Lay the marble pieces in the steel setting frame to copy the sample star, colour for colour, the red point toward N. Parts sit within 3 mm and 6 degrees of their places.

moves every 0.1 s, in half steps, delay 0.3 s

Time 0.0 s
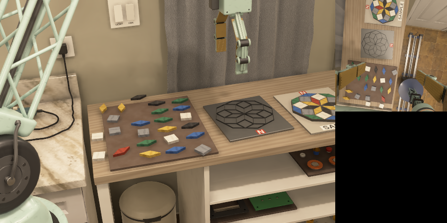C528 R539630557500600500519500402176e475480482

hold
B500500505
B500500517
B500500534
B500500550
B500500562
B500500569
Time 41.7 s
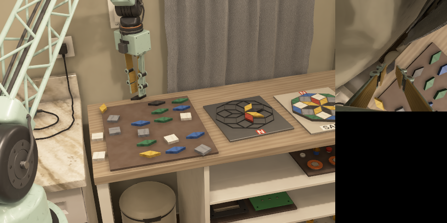C528 R459689645500600500572500431037e439534552

R500512500
R500516500
R500514500
R500510500
R500508500
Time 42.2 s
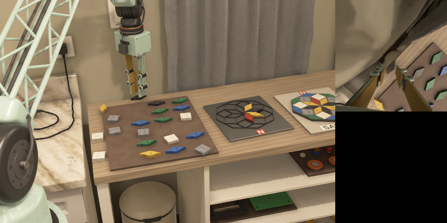C528 R459690645500600500572500431037e440535552

hold
hold
R500500500500500500486
hold
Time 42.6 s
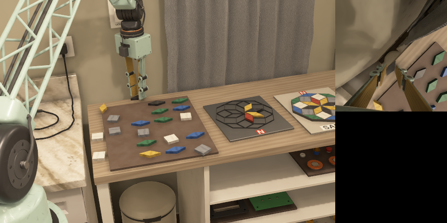C528 R459693645500600500572500431037e440536553

hold
hold
hold
R500500500500500500495
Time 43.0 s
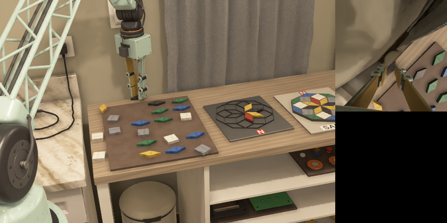C528 R459693645500600500572500431026e440536553

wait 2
R500492500
R500482500
R506464498500496500500
R515452494500490500500
R534448486500478500500
R554452476498468501500
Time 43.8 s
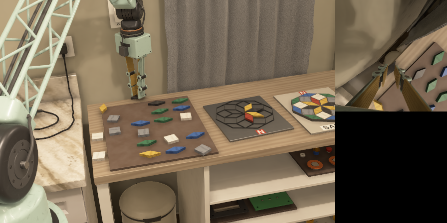C528 R459691645500600500572500431026e440535553

R578472467498462501500
R595488460498462501500
R604498458500462500500
R606500455500462500500
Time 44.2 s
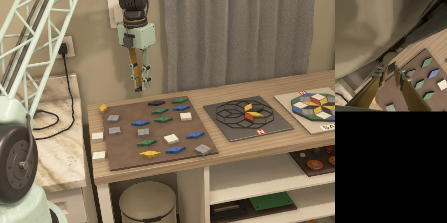C528 R465681642500600501582500442025e443528548

R606500455499460498500
R606500455499460498500
R606500455499460498500
R606498455499460496500
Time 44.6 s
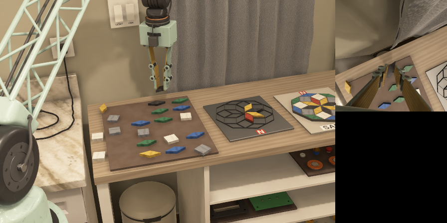C528 R486680634499600501595501468025e456526543

R606500457499462496500
R606500455499462496500
R606502455499460498500
R604502456499460498500
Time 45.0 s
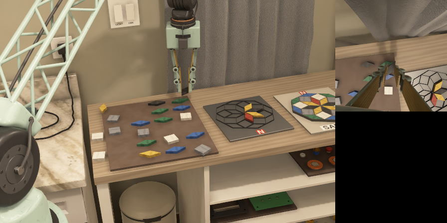C528 R508680625499600501600501497025e469526538

R606504457499462498500
R602508456499462498500
R593516461499462498500
R580526467499462498500
